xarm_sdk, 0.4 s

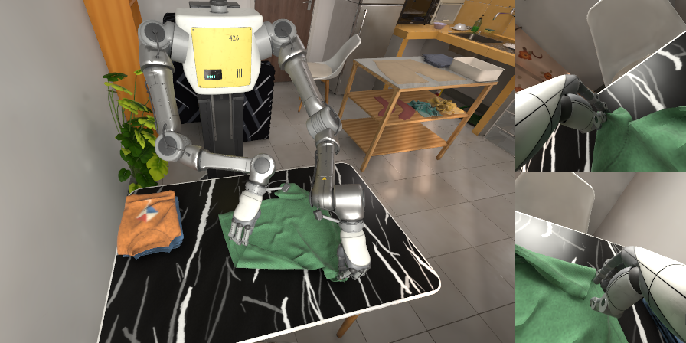R 672 -17 785, 10 -8 -99, 77 -63 13, 25, tips 15 30 134, 25 71 135, 6 71 135, -11 72 131. L 838 239 769, 0 1 -100, -100 0 0, 0, tips 19 -54 131, 29 -62 138, 5 -44 129, -11 -50 131. Base. Camera 1094 -113 1461, -71 20 -67, 23 97 4
right.set_servo_cartesian([672.1, -16.6, 785.0, 172.5, 0.1, 50.6])
right.set_gripper_position(206)
right.move_thumb(15.2, 30.0, 133.7)
right.move_index(24.9, 71.3, 135.2)
right.move_middle(6.3, 71.5, 135.0)
right.move_ring(-11.5, 72.3, 131.2)
left.set_servo_cartesian([838.3, 238.5, 768.9, 179.8, 0.3, -90.2])
left.set_gripper_position(0)
left.move_thumb(19.4, -54.1, 131.3)
left.move_index(28.7, -61.7, 137.6)
left.move_middle(4.9, -43.5, 129.0)
left.move_ring(-11.4, -50.5, 131.1)
base.move(0.0, 0.0, 0.0)

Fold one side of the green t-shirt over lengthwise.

right.set_servo_cartesian([686.3, -5.4, 774.7, 174.0, 0.0, 49.8])
right.set_gripper_position(207)
right.move_thumb(15.3, 30.5, 133.7)
right.move_middle(6.3, 71.3, 135.0)
left.set_servo_cartesian([838.4, 238.7, 768.7, 179.8, 0.3, -90.1])
left.move_thumb(23.4, -87.8, 108.8)
left.move_index(18.5, -29.0, 121.7)
left.move_middle(5.8, -42.6, 128.5)
left.move_ring(-11.3, -52.2, 131.4)
